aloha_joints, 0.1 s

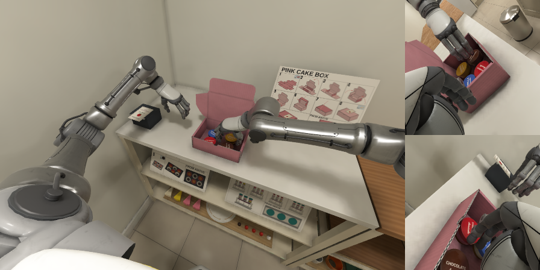R joints 83 29 -85 98 73 -39 -2, 622 136 935, 21 0 -98, 0 100 0, 62, tips 12 11 134, 25 89 136, 7 90 136, -11 86 131. L joints 37 56 -9 89 94 -93 -68, 650 416 981, 21 1 -98, -1 100 0, 76, tips 11 -5 134, 25 -97 136, 7 -97 136, -11 -98 131. Torso joints 729. Base. Head 25 43. Camera 132 37 1432, 66 30 -69, 42 -91 0
[0.652, 0.986, -0.158, 1.550, 1.642, -1.623, -1.194, 0.74, 0.011, -0.005, 0.134, 0.025, -0.097, 0.136, 0.007, -0.097, 0.136, -0.011, -0.098, 0.131, 1.444, 0.501, -1.487, 1.708, 1.283, -0.687, -0.042, 0.60, 0.012, 0.011, 0.134, 0.025, 0.089, 0.136, 0.007, 0.090, 0.136, -0.011, 0.086, 0.131, 0.729, 0.000, 0.000, 0.000, 0.428, 0.754]

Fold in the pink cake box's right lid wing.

[0.652, 0.984, -0.158, 1.550, 1.639, -1.623, -1.193, 0.74, 0.011, -0.004, 0.134, 0.025, -0.097, 0.136, 0.007, -0.097, 0.136, -0.011, -0.099, 0.131, 1.473, 0.587, -1.462, 1.781, 1.348, -0.711, -0.068, 0.67, 0.012, 0.008, 0.134, 0.025, 0.092, 0.136, 0.007, 0.092, 0.136, -0.011, 0.093, 0.131, 0.729, 0.000, 0.000, 0.000, 0.426, 0.755]
